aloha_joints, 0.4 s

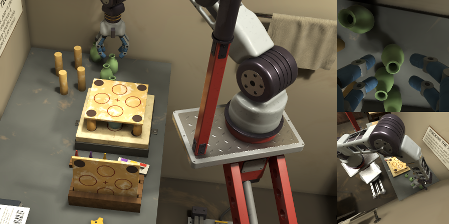R joints -29 58 84 0 38 128, 790 310 861, 0 0 -100, -15 -99 0, 48, tips 19 -32 147, 18 32 147, -18 32 146, -18 -32 147. Torso joints 511. Base. Camera -679 616 2054, 66 -25 -70, -27 -96 9
[-0.502, 1.008, 1.469, -0.003, 0.662, 2.229, 0.38, 0.019, -0.032, 0.147, 0.018, 0.032, 0.147, -0.018, 0.032, 0.146, -0.018, -0.032, 0.147, 0.511, 0.000, 0.000, 0.000]

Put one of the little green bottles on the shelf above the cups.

[-0.503, 1.072, 1.448, -0.003, 0.618, 2.231, 0.37, 0.019, -0.031, 0.147, 0.018, 0.031, 0.147, -0.018, 0.031, 0.146, -0.018, -0.031, 0.147, 0.511, 0.000, 0.000, 0.000]
